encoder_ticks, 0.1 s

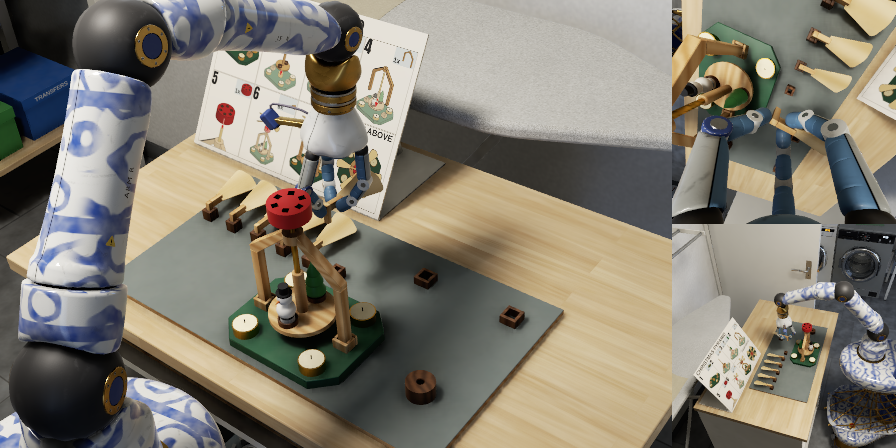R joints -12 34 -24 86 16 68 4, 550 -29 155, -9 3 -100, 94 -33 -10, 15, tips 0 -25 147, 11 5 145, -9 4 145. Torso joints 503. Base. Camera -375 -594 959, 67 41 -61, 47 -88 -8
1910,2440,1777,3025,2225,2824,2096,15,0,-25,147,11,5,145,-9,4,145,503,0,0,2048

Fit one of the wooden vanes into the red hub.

1892,2376,1747,3022,2209,2889,2183,0,0,-25,147,6,4,143,-3,3,143,503,0,0,2048
